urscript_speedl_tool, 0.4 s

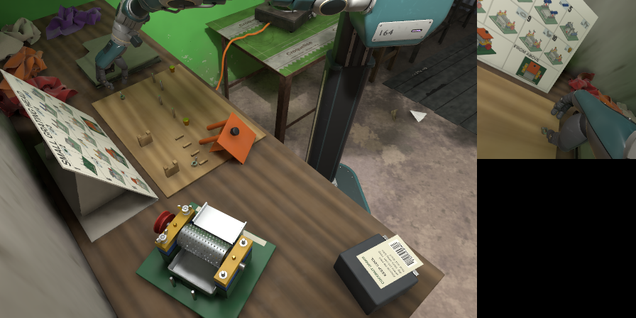R -409 671 889, 1 100 1, -89 1 -46, 28, tips 14 25 124, 24 68 125, 6 68 126, -10 40 66, -21 39 60. Base. Camera 1556, -1 77 64, 100 2 0

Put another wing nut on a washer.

speedl(in_tool([-0.029, -0.005, 0.062, 0.00, 0.02, -0.07]), a=5)
rq_move(181)
set_thumb([0.000, 0.000, 0.000])
set_index([0.000, 0.000, 0.000])
set_middle([0.000, 0.000, 0.000])
set_ring([0.000, 0.000, 0.000])
set_little([0.000, 0.000, 0.000])
set_base([0.000, 0.000, 0.000])
